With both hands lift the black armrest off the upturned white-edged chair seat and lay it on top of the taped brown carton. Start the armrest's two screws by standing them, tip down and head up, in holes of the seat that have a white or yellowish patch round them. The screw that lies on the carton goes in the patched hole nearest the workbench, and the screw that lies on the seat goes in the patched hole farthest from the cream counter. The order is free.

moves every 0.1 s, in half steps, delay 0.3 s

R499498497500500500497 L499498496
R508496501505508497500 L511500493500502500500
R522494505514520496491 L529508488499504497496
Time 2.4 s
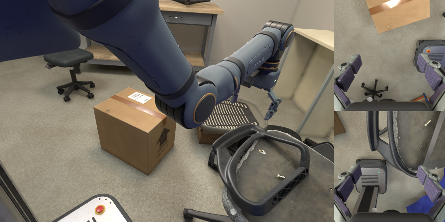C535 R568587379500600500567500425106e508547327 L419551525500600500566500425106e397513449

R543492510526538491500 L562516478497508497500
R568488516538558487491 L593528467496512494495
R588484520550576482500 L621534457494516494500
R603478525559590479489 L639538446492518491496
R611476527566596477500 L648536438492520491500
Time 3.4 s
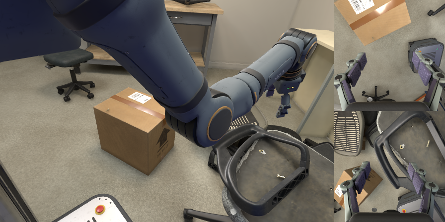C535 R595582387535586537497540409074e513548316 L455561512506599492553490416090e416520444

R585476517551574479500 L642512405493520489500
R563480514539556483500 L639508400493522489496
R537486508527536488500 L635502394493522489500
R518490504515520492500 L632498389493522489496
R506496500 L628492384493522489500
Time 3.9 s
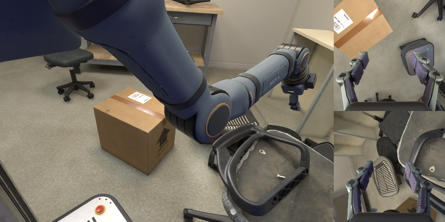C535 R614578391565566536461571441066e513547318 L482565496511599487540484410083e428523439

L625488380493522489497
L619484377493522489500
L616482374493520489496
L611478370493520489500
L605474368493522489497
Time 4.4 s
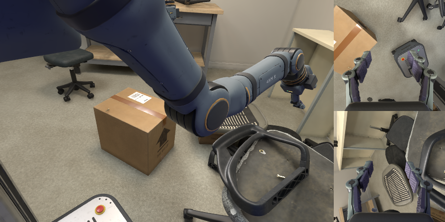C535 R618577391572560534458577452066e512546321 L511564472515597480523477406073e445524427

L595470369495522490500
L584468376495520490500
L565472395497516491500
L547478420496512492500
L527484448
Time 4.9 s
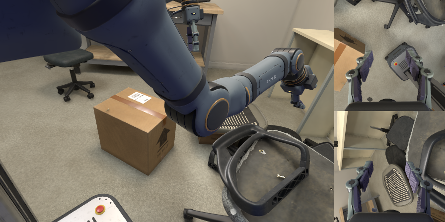C535 R618577391572560534458577452066e512546321 L530560449517595474509472404067e455523417

L513490473
hold
hold
hold
hold
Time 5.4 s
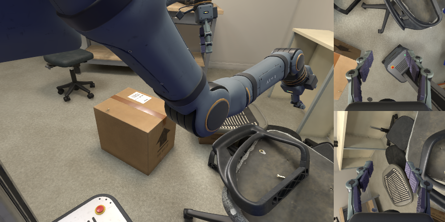C535 R618577391572560534458577452066e512546321 L538557436519594471502471404067e460521409

hold
R496496499
R494494498 L494498500
L492498499
hold
L494496498
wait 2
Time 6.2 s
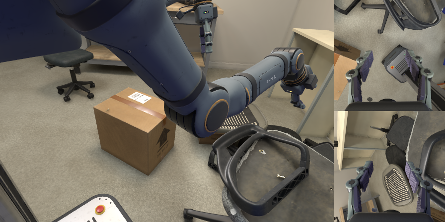C535 R617577391572560534458577452066e512547321 L538557436519594471502470405067e460522409

hold
R498500499 L498500499
R498506499e504506506 L498508499e501504504
R498518499e504518506 L496520499e501516504
R498532499e503534505 L496534499e501532504
R498546499e503544505 L496548499e501544504
R498560499e503550505 L498560499e501550504
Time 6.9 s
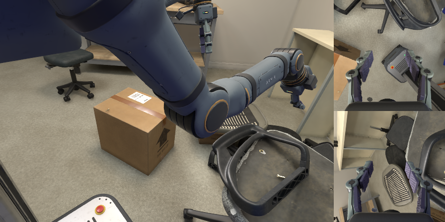C535 R617578391572560534458577452066e512548321 L538558436519594471502470405067e460523409

R498564499e503552505 L498566499e499554504
R498562499e503554505 L496562499e501554504
R496556499e503554503 L496558499e501554504
R496554499e503554503 L496554499e501552504
R496554499e503554503 L496554499e501552504
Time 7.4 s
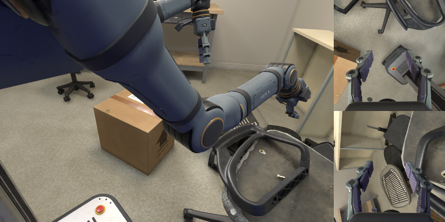C535 R618590391572560534458577452066e512558321 L538570436519594471502470405067e460533409

R498552499e503554505 L496552499e501550504
R498554499e503554505 L498554499e501552504
R498554499e503554505 L498554499e501552504
R498556499e503554503 L498556499e501552504
R498554499e503554503 L496556499e501552503
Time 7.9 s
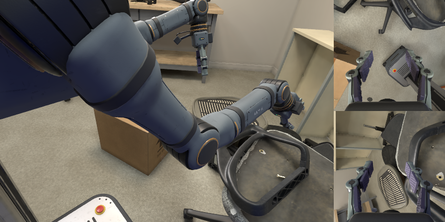C535 R617600391572560534458577452066e512567321 L538580436519594471502470405067e460543409

R498554499e503554503 L496554499e501552503
R498554499e503554503 L496556499e501552503
R496552499e503554503 L496552499e501552504
R498552499e503554503 L498554499e501552504
R498552499e503554503 L498554499e501552504
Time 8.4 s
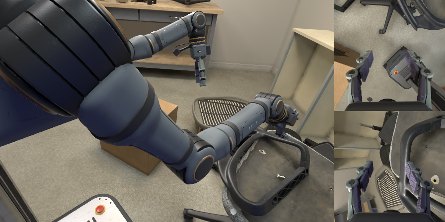C535 R617613391572560534458577452066e512581321 L538592436519594471502470405067e460556409

R498552499e503554503 L498554499e501552504
R498546499e503554503 L496546499e503550505
R498536499e503548503 L496536499e503542505
R498522499e503532503 L496522499
R498508499
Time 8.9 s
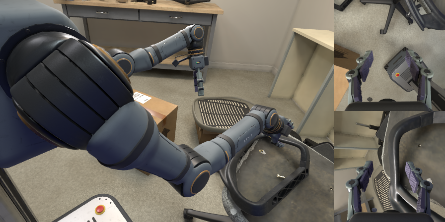C535 R617624391572560534458577452066e512592321 L538603436519594471502470405067e460567409

L498502499
hold
hold
R500502500
R511510506
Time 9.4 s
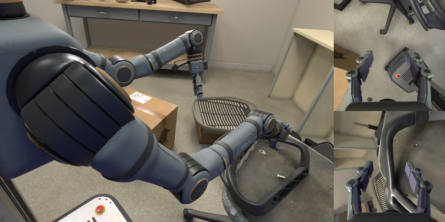C535 R617626391572560534458577452066e512596321 L538606436519594471502470405067e460571409

R525522512
R539534521500502500500
R547542524
R545538523
R536530518
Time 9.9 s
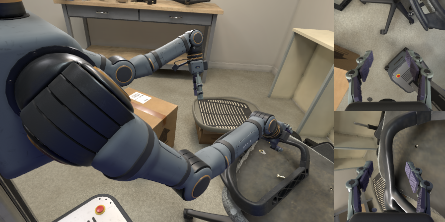C535 R620629392572560534458577452066e514595322 L538606436519594471502470405067e460571409

R522518511
hold
hold
R498498499500500500460
R498498499500500500460
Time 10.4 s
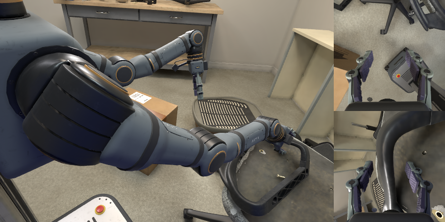C535 R628636397573560533458577452066e522583331 L538606436519594471502470405067e460571409

R498498499500500500460
R498496499500500500460
R497496497500500500460
R495498496500500500461
hold
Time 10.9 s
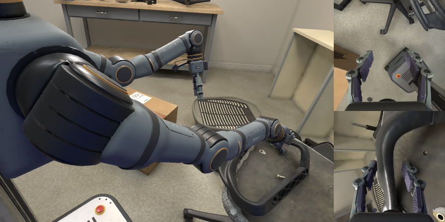C535 R629636397573560533458577452038e523582331 L538606436519594471502470405067e460571409

hold
hold
hold
R492488493503502499500
R490470493508502496500
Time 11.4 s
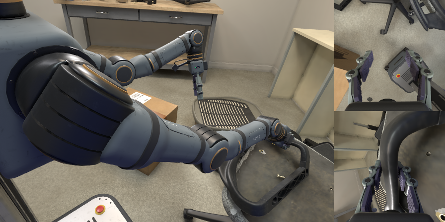C535 R629635397573559534459578452028e523582331 L538606436519594471502470405067e460571409

R485442493514500490500
R480418504518496483500
R462430538515484486500
R445454573509470490500
R430476599505460497500
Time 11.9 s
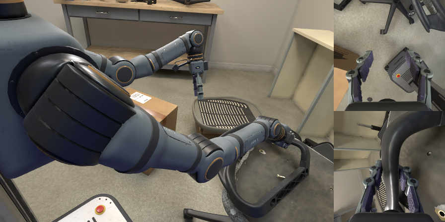C535 R628631396575555536462581455026e520587328 L538607436519594471502470405067e460571409

R419486608504454499500
R409490607504452501500 L496498499
R401492598504450501500
R393492590504450501500
R390492582502450501500
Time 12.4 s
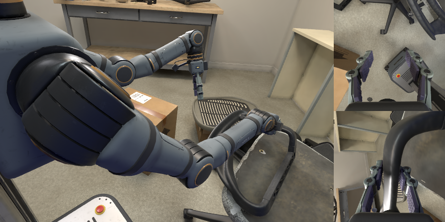C535 R616624411567550556477585452024e515591328 L538607436519594471502470405067e460571409

R384492572501450503500
R381494563501450503500
R376494553501448503500
R371496543501448504500
R371496530498448506500
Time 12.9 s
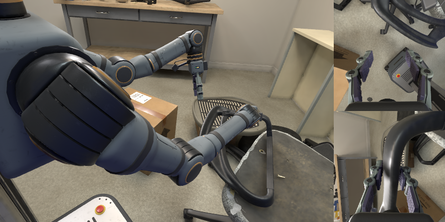C535 R593624429542548577497585448024e509594331 L538606436519594471502470405067e460572409

R372494520499448504500
R381494510499452504500
R392496501499456504500
R415494498499466504500
R439496495499474504500
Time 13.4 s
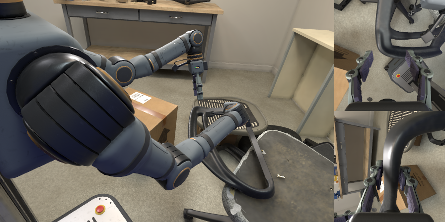C535 R571624435516548587513586450024e503597330 L538606436519594471502470405067e460572409

R463496497
R480496496497492501500
hold
hold
R498496499496498501500
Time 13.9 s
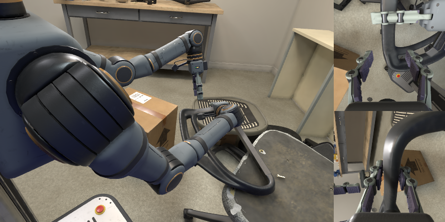C535 R557624435498547588522586455024e499600329 L538606436519594471502470405067e460571409

hold
R498496499493500502500
hold
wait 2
R499496497493500502500 L500516494
L506536487498502499500
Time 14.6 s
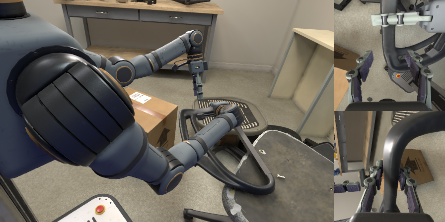C535 R557624435498547588522586454024e499600329 L538607436519594471502470405067e460572409

R499496497493500502500 L511564478498504499500
L515580473498504499500
L514584471
R499496497493500502500 L513578473500502500500
L510564476
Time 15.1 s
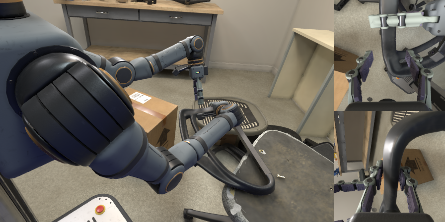C535 R557624435497548588522586454024e499600329 L540615433518594470501469405067e460572408

L509550480
L504532487
hold
hold
L496498499501500498460
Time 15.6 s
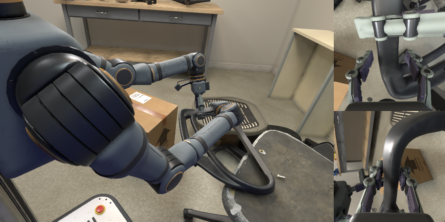C535 R557624435497548587522586453024e499600329 L542627429518593469500469405067e461573407

L496498499501500498460
L496498499500500500460
hold
L496496499500500500460
L496496499500500500460
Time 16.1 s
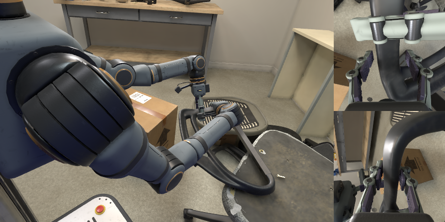C535 R557624435497548587521586453024e499600329 L542629429518593469499469405057e461573406

L496496499500500500490
L496496499500500500490
L496496499501500498490
hold
hold
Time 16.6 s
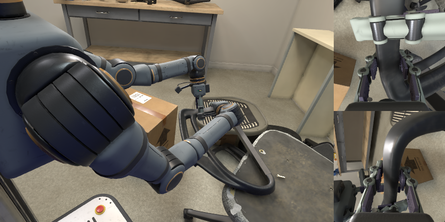C535 R557624435497548587521586453024e499600329 L542629429518593469500469405037e461573406

hold
hold
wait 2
R498498499500500500534
hold
hold
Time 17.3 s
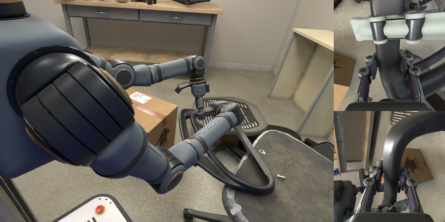C535 R557624435497548587521586453024e499600329 L542629429518593469500469405037e461573406

hold
hold
hold
R499494489
R503484472
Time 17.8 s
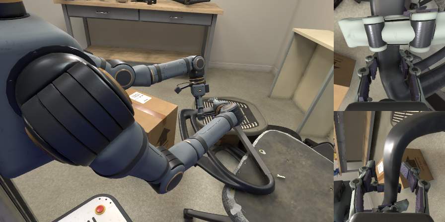C535 R557624435497548588521586453061e499600329 L542629429519593469500468405037e460573406

R506474443498498499500
R510466411495494496500
R520470380485486493500
R535484360476474490500
R551496348467468485500
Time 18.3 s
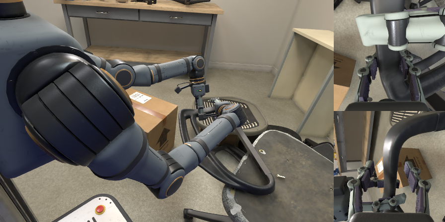C535 R558621430497549587522585453062e499601327 L542629429519593469500468405037e461573406

R563500342466466483500
R572494342468468481500
R578488342473470479500
R580484343477472480500
R582482344481474481500
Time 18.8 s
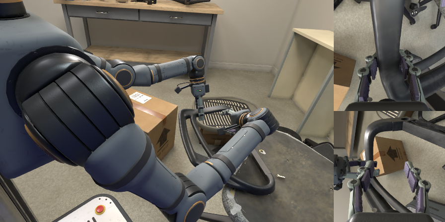C535 R566620402488564576537574444062e509601310 L542629429519593469500468405037e461573406

R581484345486478485500
R579488345490484491500
R571502344495492503497
R561518343499500516500
R539538353504510535500
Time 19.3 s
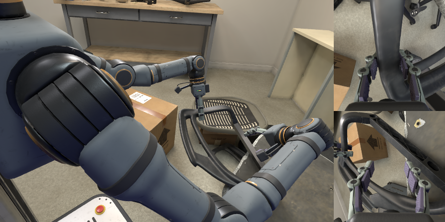C535 R583617372485575564556560443062e523592293 L542629429519593469500469405037e461573406

R513558370508520553500
R491564398509524557500
R479556428509522551500
R481536456505516535500
R486518477
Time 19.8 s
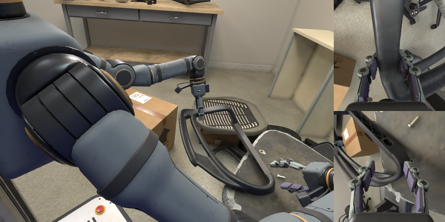C535 R592625341471568567537573442059e530582279 L542629429519593469500469405037e460573406

R491506489501504509500
hold
hold
hold
hold
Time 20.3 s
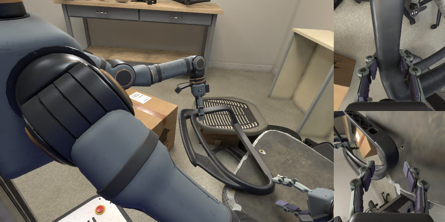C535 R590630335466561572520579442059e530582279 L542629429519593469500469405037e460573406

R490504511498500499500
R484512522
R479522533
R478526537
R480526536
R482522530
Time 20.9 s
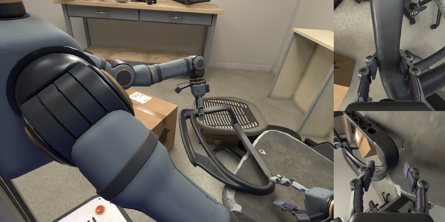C535 R588632337466561571520579442059e529582279 L542629429519593469500469405037e461573406

R488514519
hold
hold
R497498501500500500460
R497496501500500500460
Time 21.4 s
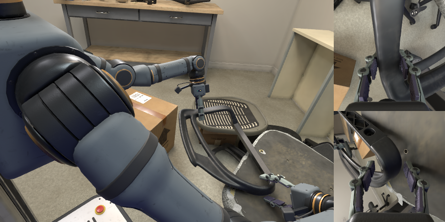C535 R585637343466561571520579442059e527586282 L542629429519593469500469405037e461573406

R496496499500500500460
R496496499
R496496499500500500460
R497494503500500500460
R497494503500500500490
R495494503500500500490
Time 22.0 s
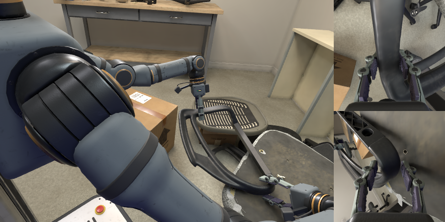C535 R585637343466562571520578441043e527586282 L542629429519593469499469405037e460573406

R495494503500500500490
hold
hold
hold
hold
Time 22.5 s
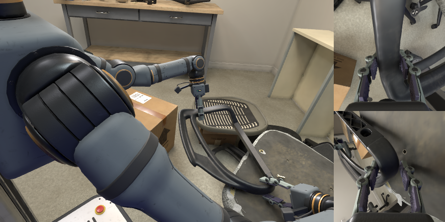C535 R585637343466562571520578441042e527586282 L542629429519593469499469405037e460573406

R494478506 L496478499
R490462511 L492462504
R481448527 L480448517500498500500
R471446545502498501500 L466444535
R457454574504496499500 L446452558503496499500
R445466598505492497500 L428462580503494497500
R437476616507490498500 L413472594506492496500
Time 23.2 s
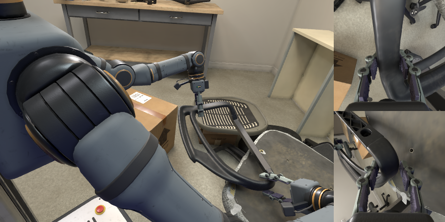C535 R584632346466562570521578441042e526586280 L540623432519593470500469405037e459575407

R432478625507490498500 L406476602506492496500
R429480629507492498500 L403476605505492497500
R429480629508492496500 L403478605505492497500
R427480628509492497500 L403476605507492498500
R425480627509492499500 L402476603507492498500
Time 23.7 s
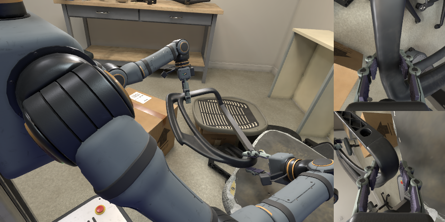C535 R573628367463562569526578444042e522593288 L524618450523593473504471404037e449581415

R424478627509492499500 L400476602507490498500
R424478627508492501500 L398476602507490498500
R424478627508490501500 L395476599507488498500
R425478627508488502500 L394476596506488500500
R425478627510488503500 L392474594506486500500
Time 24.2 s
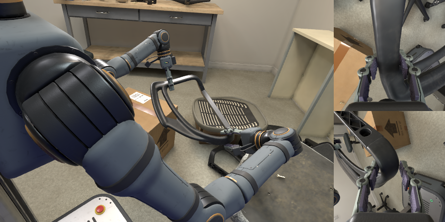C535 R560625389461561569532579448042e517598301 L507614469526594476509473404036e439582425

R424478625509488505500 L390474593506486500500
R422478624509488505500 L391474591506486500500
R420476624507490504500 L389474590506486502500
R420476624507490504500 L391472591506486502500
R418476623507490504500 L392472589508486502500
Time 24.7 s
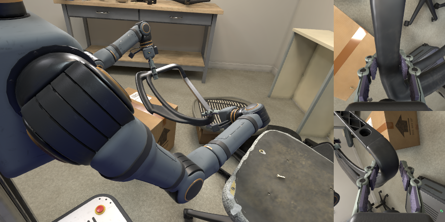C535 R545622417455560566538580453042e509597326 L484609491530594481517475405036e422578438

R421478622509490505500 L392472587508486502500
R422478618507490504500 L395474584508486502500
R428478607507490504500 L405476574506488500500
R437480591507492504500 L418478564506490500500
R450482570 L439482547506492502500
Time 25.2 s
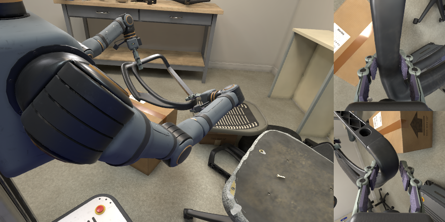C535 R530619441450559563542581458042e504587344 L463605510531594486526477406036e411570446

R463486549504498506500 L456486532
R478488529 L474490517504496501500
hold
hold
hold
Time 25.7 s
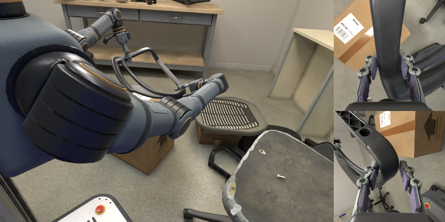C535 R521617456447558562544581462042e505576353 L450602520532594489530479407036e408562449

R497492497
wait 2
R497498497 L502502494
R497504497e506506500 L502510494e504514499
R497516495e506518500 L502520494e504524499
R497526495e506530500 L502532494e504536499
R497538497e506536500 L502540494e504544499
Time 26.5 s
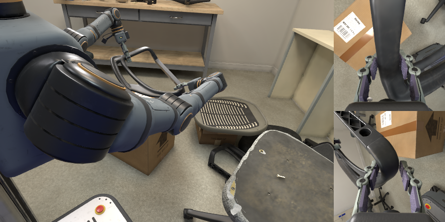C535 R520617457447558562545581462042e505575354 L449602520532594489531479407036e408561449

R497548497e508540501 L502552494e504552499
R497554497e510542501 L502558494e505556497
R499552497e508544501 L504558495e505556497
R499548497e508546501 L504554495e504556499
R497546497e506550500 L502550494e504556499
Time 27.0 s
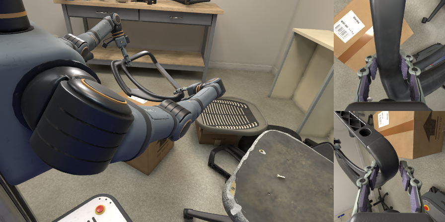C535 R520626456447558562545581462042e505583354 L449610520532594489531479407036e408570449

R497546497e506550500 L502550494e504556499
R497548497e506550500 L502552494e504556499
R497546497e506550500 L502550494e504556499
R497548497e506550500 L502552494e504556499
R497546495e506550500 L502552494e504556499
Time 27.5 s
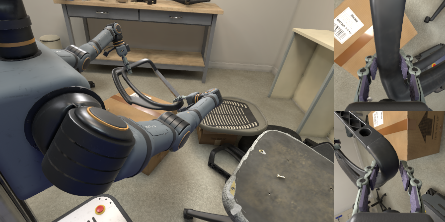C535 R520636457447558562545581462042e505592354 L449620520532594489531479407036e408579449

R497546497e506548500 L502550494e504556499
R497546497e506550500 L504550495e504556499
R497546497e506550500 L503550497e504556499
R497544497e504552499 L503550497e504556499
R497548497e506550500 L501552496e504558499
